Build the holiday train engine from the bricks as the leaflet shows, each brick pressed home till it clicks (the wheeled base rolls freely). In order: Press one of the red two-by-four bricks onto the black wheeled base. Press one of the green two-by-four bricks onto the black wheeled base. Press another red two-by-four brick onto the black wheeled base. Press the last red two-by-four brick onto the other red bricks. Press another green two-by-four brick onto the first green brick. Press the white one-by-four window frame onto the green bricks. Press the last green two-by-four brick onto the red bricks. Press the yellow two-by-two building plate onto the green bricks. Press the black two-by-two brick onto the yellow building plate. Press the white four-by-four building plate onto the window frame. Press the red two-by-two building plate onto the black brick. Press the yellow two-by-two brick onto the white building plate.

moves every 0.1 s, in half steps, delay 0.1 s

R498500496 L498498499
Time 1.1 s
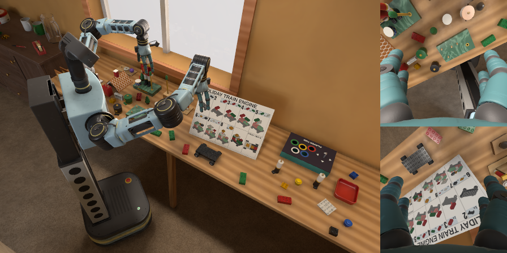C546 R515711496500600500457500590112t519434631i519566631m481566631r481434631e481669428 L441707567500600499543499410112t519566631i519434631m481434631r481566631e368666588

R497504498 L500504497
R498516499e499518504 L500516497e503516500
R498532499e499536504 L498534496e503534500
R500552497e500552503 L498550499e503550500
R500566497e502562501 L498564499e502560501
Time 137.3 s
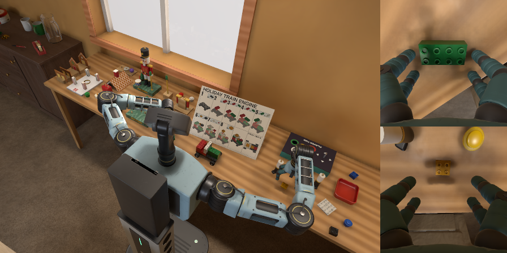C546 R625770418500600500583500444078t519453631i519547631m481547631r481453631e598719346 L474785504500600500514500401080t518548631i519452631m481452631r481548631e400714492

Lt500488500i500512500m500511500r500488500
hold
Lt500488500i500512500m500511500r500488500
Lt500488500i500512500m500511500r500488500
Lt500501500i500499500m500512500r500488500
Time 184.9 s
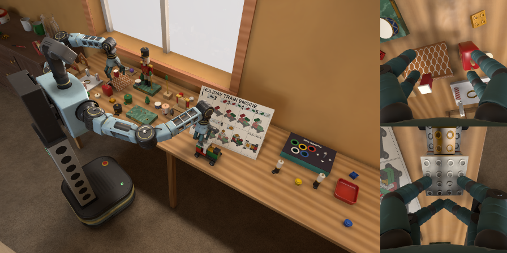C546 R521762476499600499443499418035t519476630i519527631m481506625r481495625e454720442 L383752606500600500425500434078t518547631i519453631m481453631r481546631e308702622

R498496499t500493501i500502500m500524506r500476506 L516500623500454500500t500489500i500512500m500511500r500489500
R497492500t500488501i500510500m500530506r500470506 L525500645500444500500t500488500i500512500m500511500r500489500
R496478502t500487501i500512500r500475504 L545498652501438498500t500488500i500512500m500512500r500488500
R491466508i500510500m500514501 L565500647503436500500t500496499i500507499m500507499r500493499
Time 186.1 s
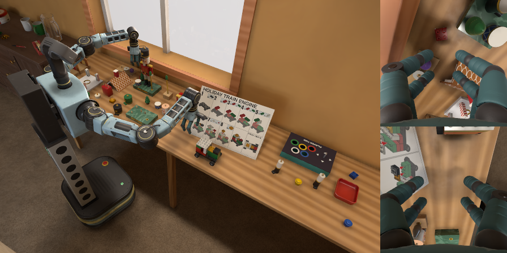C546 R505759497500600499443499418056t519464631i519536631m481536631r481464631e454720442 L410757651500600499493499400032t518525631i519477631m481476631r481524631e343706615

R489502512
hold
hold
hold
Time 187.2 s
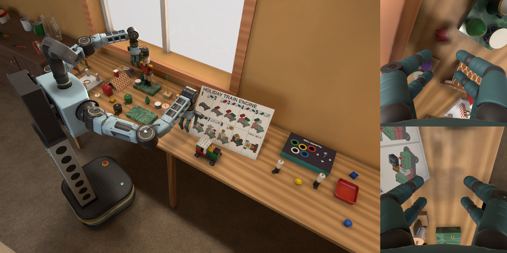C546 R503760500499600500443500418056t519464631i519536631m481536631r481464631e454721443 L411757651500600500493500400033t518525631i519476631m481475631r481525631e343706615

hold
R463500520501486498500t500504499i500495499m500495499r500505499 L485530494500498500500
R429500542501474498500t500514497i500479496m500479496r500521496 L477562491500496500500
R393500565500460500500t500505499i500492499m500492499r500508499 L484598495500494500500
R373500578500452500500t500516496i500476494m500476494r500524494 L499616504
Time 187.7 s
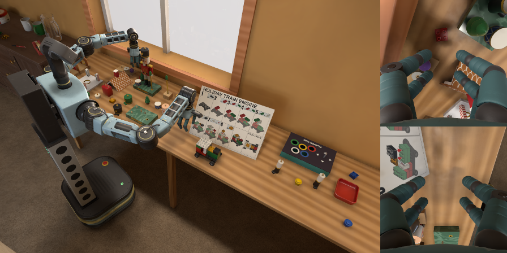C546 R499760502500600500448500415047t519469631i519531630m481531630r481469630e454721442 L409761650500600500494500400033t518525631i519476631m481475631r481525631e340707616

R364502584499448502500t500495502i500507502m500508502r500492502 L511612508501496498500
R360504586499446502500m500509502 L514594508
R356502585500444503500t500491502r500486503e514508548 L509570504
R353502585502444501500e517506562 L503548502
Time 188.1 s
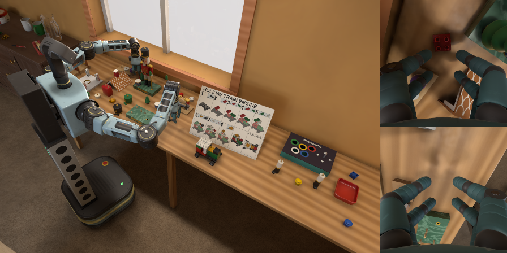C546 R479760515501600500473500404036t519472631i519524630m481524630r481476630e455722444 L410778651500600500496500400033t518525631i519476631m481475631r481525631e342715616

R354502587502444501500e517508575 L499528502
R354502587500446503500e516512589 L497514500
R356502588500446503500e513512604
R356502585500444503500e508496610
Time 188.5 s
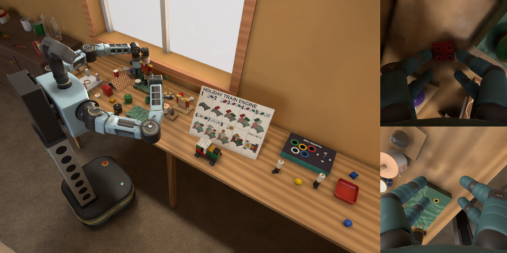C546 R456761529501600500503500400046t519469631i519531631m481531631r481469631e458724455 L411785652500600500497500400033t518525631i519476631m481475631r481525631e344718615

R356502585502444501500e501486620
R356502585502444501500e494484622
R356502585502446501500e484474630
R356502588502446501500e471478637
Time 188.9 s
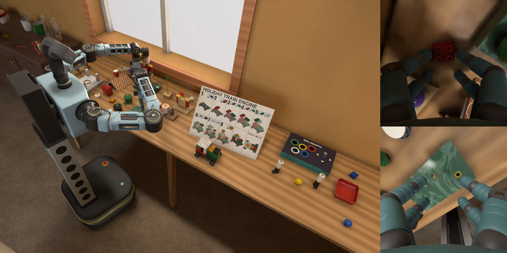C546 R434762543500600500533500406046t519469631i519531631m481531631r481469631e459723473 L411785652500600500497500400033t518525631i519476631m481475631r481525631e344718615

R357502586500446500500e460478639
R357502586500444500500e445488639 Le507498498
R357502586502444501500
R356502585502444501500
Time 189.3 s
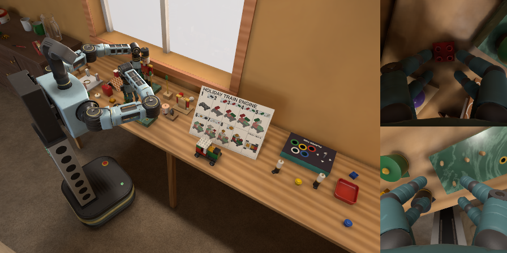C546 R412762557501600499559499420046t519469631i519531631m481531631r481469631e453719495 L411785652500600500497500400033t518525631i519476631m481475631r481525631e344719615

R356504585502444501500
R358502585502446501500
R373502575502452501500
R392502562502460501500
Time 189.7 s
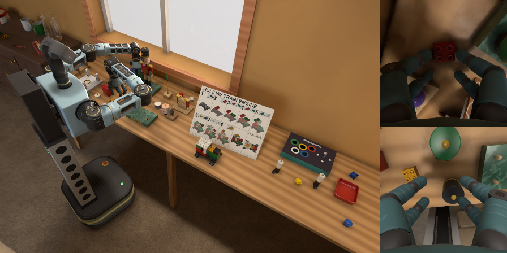C546 R389763571501600499581499441046t519469631i519531631m481531631r481469631e439718515 L411785652500600500497500400033t518525631i519476631m481475631r481525631e344717615

R429500539503474502500
hold
R485500507504494501500
hold
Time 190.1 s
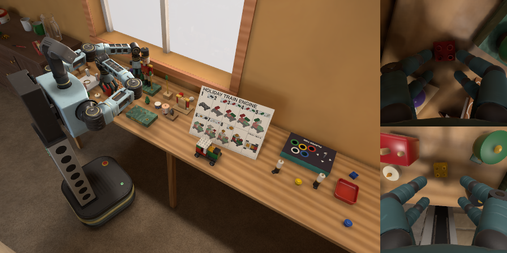C546 R375763580500600499590500456046t519469631i519531631m481531631r481469631e428717525 L411785652500600500497500400033t518525631i519476631m481475631r481525631e344717615

R498500499
R500498497500500500500
hold
hold
L502496494
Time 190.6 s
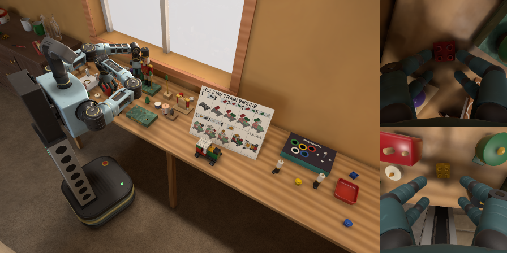C546 R375763580500600500590500457046t519469631i519531631m481531631r481469631e427717525 L411785652500600500497500400033t518525631i519476631m481475631r481525631e344718615

hold
hold
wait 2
Lt500495500i500505500m500504500r500494500
hold
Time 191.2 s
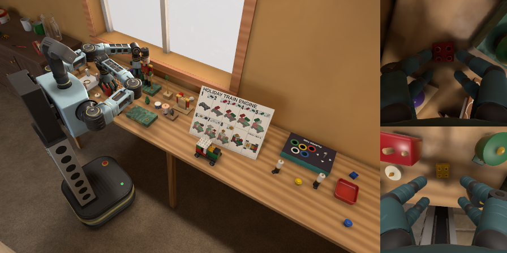C546 R375763580500600500590500457046t519469631i519531631m481531631r481469631e427717525 L411785652500600500497500400033t518525631i519476631m481475631r481525631e344717615

Li500505500m500504500
Lt500495500i500505500m500504500r500494500
Lt500495500i500505500m500504500r500494500
Li500505500m500504500r500494500
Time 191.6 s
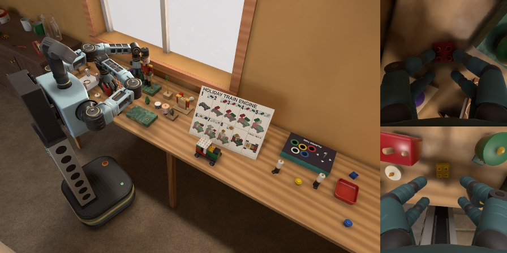C546 R375763580500600500590500457046t519469631i519531631m481531631r481469631e427717525 L411785652500600500497500400023t518520631i519481631m481479631r481519631e344717615

Lt500495500i500505500m500504500r500494500
Lt500495500i500505500m500504500r500494500
Lt500495500i500505500m500504500r500494500
Lt500495500i500501500m500504500r500494500
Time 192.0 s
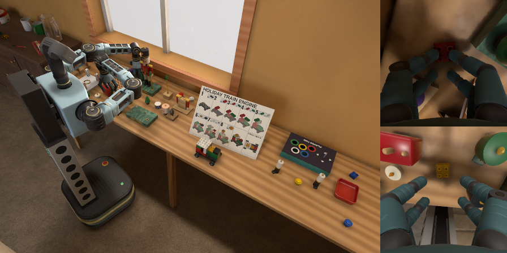C546 R375763580500600500590500457046t519469631i519531631m481531631r481469631e427717525 L411785652500600500497500400013t518515631i519486631m481483631r481513631e344717615

Lt500495500m500504500r500494500
Lt500494500i500499500m500504501
Lt500494500m500499501
Lt500494497i500510496m500507497r500492496
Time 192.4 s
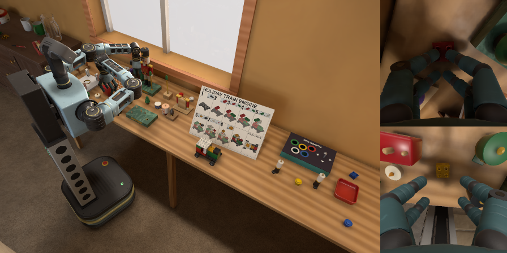C546 R375763580500600500590500457046t519469631i519531631m481531631r481469631e427717525 L411785652501600500497500400008t518510632i519486632m481488631r481506631e344717615

Lt500484490i500528485m500525486r500475484
Lt500474482i500541471m500538472r500463469
Lt500471479i500545464m500540467r500462464
L500492497r500463465
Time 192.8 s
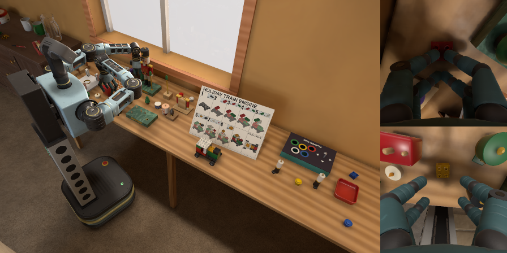C546 R375763580500600500590500457046t519469631i519531631m481531631r481469631e427717525 L411785652501600500497500400005t518508631i519487631m481491630r481501629e344717615

L500482497t500475484i500540472m500534475r500468473
L500466497t500479488i500534479m500528481r500473480
L498454496t500485492i500527486m500520488r500481487
L498460496t500486493i500525488m500519490r500482489
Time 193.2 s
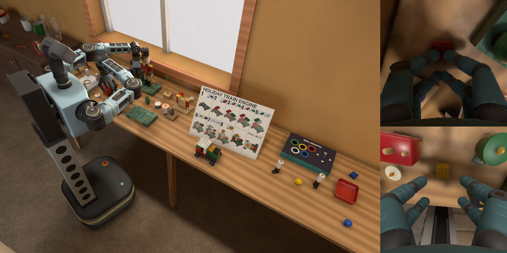C546 R375763580500600500590500457046t519469631i519531631m481531631r481469631e427717525 L411783652500600500497500400005t518507630i519486631m481491630r481501629e344716615

hold
hold
hold
hold
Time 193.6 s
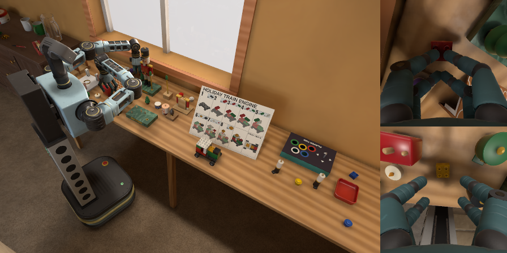C546 R375763580500600500590500457046t519469631i519531631m481531631r481469631e427717525 L411778652500600500497500400005t518507630i519486632m481491630r481501630e343714615

R492538487500498500500 L498478496
R487574478 L498454496
R488600476 L498416496
R492602484502498501500 L496386495
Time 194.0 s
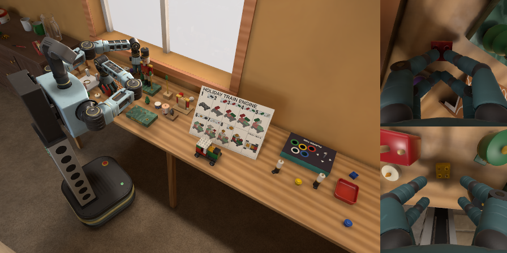C546 R374768579500600500591500458046t519469631i519531631m481531631r481469631e428719525 L411775652500600500497500400005t518507630i519486632m481491630r481501630e343713616

R497584490 L479368482
R499562494 L453368466t500483491i500529484m500524486r500477485
R498536496 L423384443t500480488i500534479m500528482r500474480
L399404428t500477486i500537475m500532478r500470476
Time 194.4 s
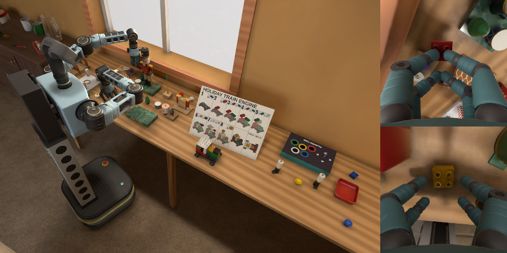C546 R373782577500600500591500458046t519469631i519531631m481531631r481469631e428726524 L409757650501600501496501400005t518507630i519486632m481491630r481501629e339705616

R500506497 L383422416t500475484i500541471m500535474r500467472
L375432410t501472481i500544466m500538470r500465468
L373438406t501471480i500545464m500539468r500463466
L374442408e379494496
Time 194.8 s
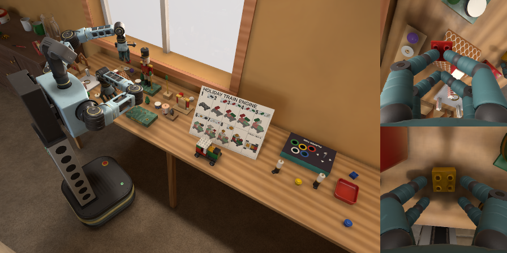C546 R373785577500600500591500458046t519469631i519531631m481531631r481469631e428727524 L392742638501600501496501400005t518507630i519486632m481491630r481501629e317699621

L387450417
L405458430
L438474452
L467486474
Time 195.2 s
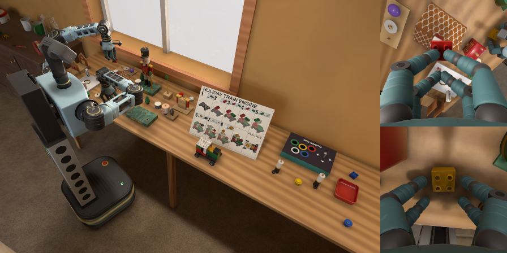C546 R373784577500600500591501458046t519469631i519531631m481531631r481469631e429727523 L373734625502600501496501400005t519507630i519486632m481491630r481501629e299698620

hold
Lt500473482i500543467m500537471r500466469
L498498496499500502500t500478487i500537476m500531479r500471478
Lt500483491i500529483m500523486r500478485
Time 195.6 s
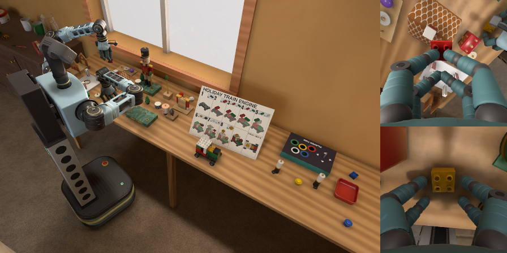C546 R373785577500600500591501458046t519469631i519531631m481531631r481469631e429727523 L369732622501600500496500400005t519507630i519486632m481491630r481501629e296699619

Lt500486493i500525487m500519490r500482489
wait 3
Rt500512500i500488500m500488500r500512500
hold
Rt500512500i500488500m500488500r500512500
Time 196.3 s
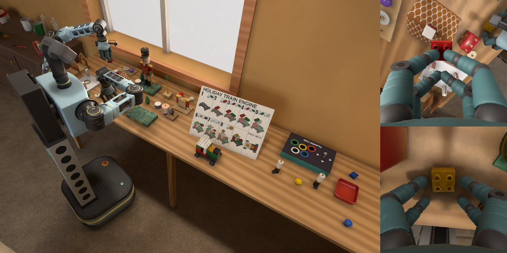C546 R373785577500600500591500458043t519471631i519530631m481530631r481470631e428727523 L369732622500600500496500400005t518507630i519486632m481491630r481501629e296699619

Rt500503500i500495499m500495499r500505499
Rt500514494i500477490m500479491r500521491
Rt500525487i500461478m500465479r500535479
Rt500531482i500455469m500461472r500539472
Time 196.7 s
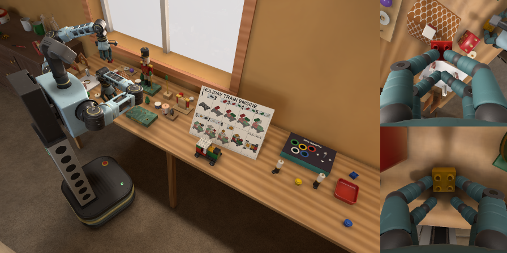C546 R373784577500600500591500458027t519479631i519522631m481516630r481484630e428727523 L369732622500600500496500400005t518507630i519486632m481491630r481501629e296699619

Rt500530484m500474480r500527480
R500492497t500531484i500453468m500473480r500528480
R501478496
R501452498
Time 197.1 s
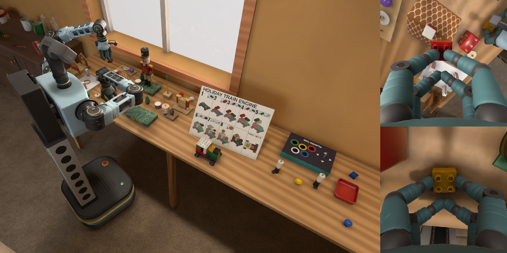C546 R373784577500600500591500458024t519481629i519521631m481505625r481495625e428726523 L369732622500600500496500400005t518507630i519486632m481491630r481501629e296699619

R500426497
R500402497
R500384497
R500382497
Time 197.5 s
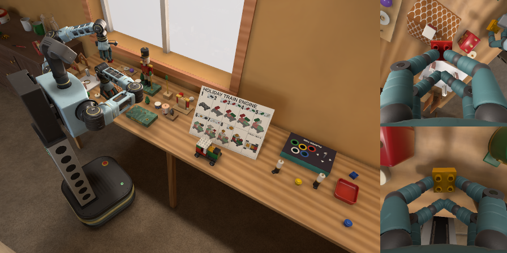C546 R373775577499600501591501458024t519481629i519521631m481505625r481496625e429722524 L369732622500600500496500400005t518507630i519486632m481491630r481501629e296699619

R500392497
R500420497e494448501
R500452497e494460501
hold
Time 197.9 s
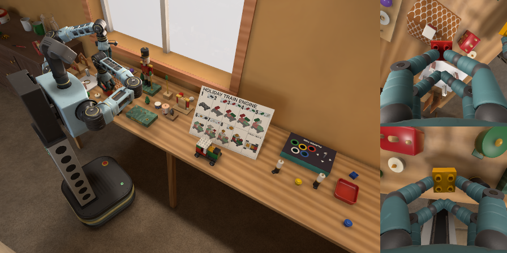C546 R373757577500600501591501458024t519481629i519521631m481505625r481496625e428714524 L369732622500600500496500400005t518507630i519486632m481491630r481501629e296699619

hold
hold
hold
hold
B500496499
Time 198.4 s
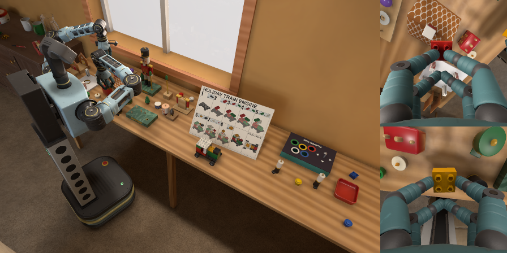C546 R373755577500600500591500458024t519481629i519521631m481505625r481496625e428710524 L369732622500600500496500400005t518507630i519486632m481491630r481501629e296699619

B501488498
B502479496
R506498492 B503471494
B503463492
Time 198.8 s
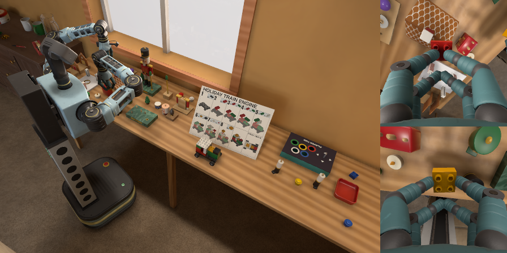C546 R377755574500600500591500458024t519481629i519521631m481505625r481496625e432710520 L372732619500600500496500400005t518507630i519486632m481491630r481501629e300699616

B503456491
B503450490
B504444488
B505439487
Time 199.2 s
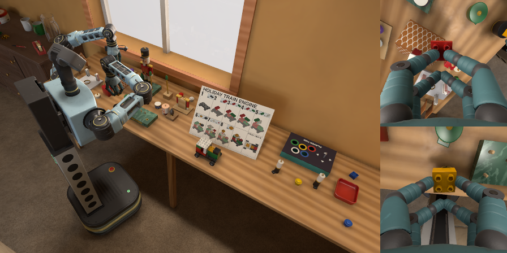C546 R390755562500600500590500456024t519481629i519521631m481505625r481496625e446710505 L387732608500600500493500400005t518507630i519486632m481491630r481501629e316699605

B505435486
B505432486
B505430485
B505429485
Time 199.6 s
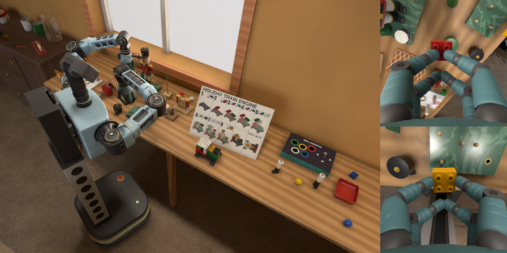C546 R415755538500600500588501452024t519481629i519521631m481505625r481496625e466710481 L414732584500600500489500401005t518507630i519486632m481491630r481501629e341699586

B505429485
B505430486
B505432486
B505435486
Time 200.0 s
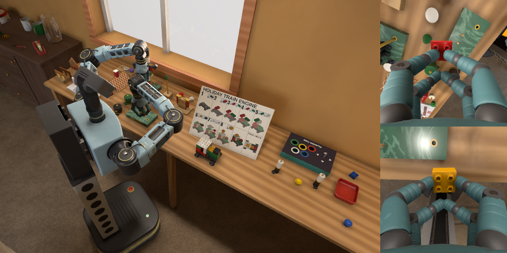C546 R438755513500600500585501448024t519481629i519521631m481505625r481496625e486710455 L439732559500600500485500401005t518507630i519486632m481491630r481501629e366699565

B505439487
B504444489
B503450490
Rt500530485i500453466m500472479r500527479 B503457491
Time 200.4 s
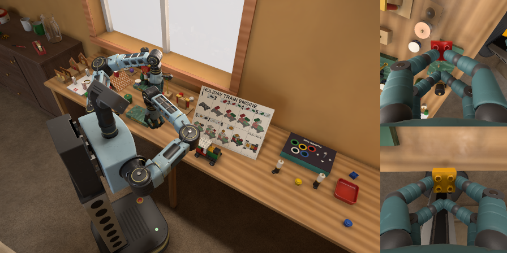C546 R458755491500600500583501445024t519481629i519521631m481505625r481496625e504710430 L461732536500600500481500402005t518507630i519486632m481491630r481501629e388699545

B503464492
B503472494
B502480496
B501489498
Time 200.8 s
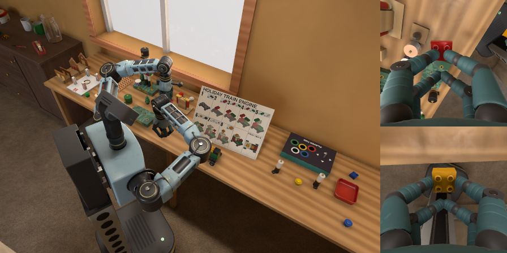C546 R469755477500600501582501443024t519481630i519521631m481505625r481496625e514710415 L473732522500600500479500402005t518507630i519486632m481491630r481501629e400699532

hold
hold
hold
hold
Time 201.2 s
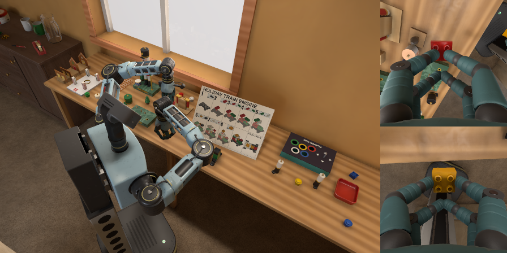C546 R471755475500600500582501443024t519481630i519521631m481505625r481496625e515710413 L475732520500600500478500402005t518507630i519486632m481491630r481501629e402699530

hold
hold
hold
hold
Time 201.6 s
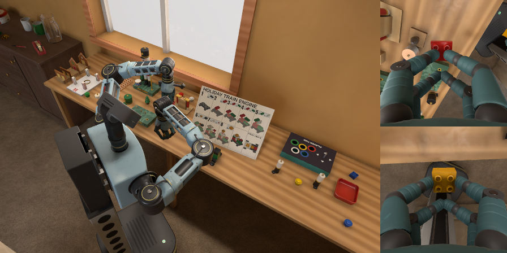C546 R471755475500600500582501443024t519481630i519521631m481505625r481496625e515710413 L475732520500600500478500402005t518507630i519486632m481491630r481501629e403699530

R513494465 L529508471500504500500
R530490433 L557520443503510500500
R546486397 L590530412503516500500
R556484377 L607538395504520498500t500485492i500527486m500522488r500480487
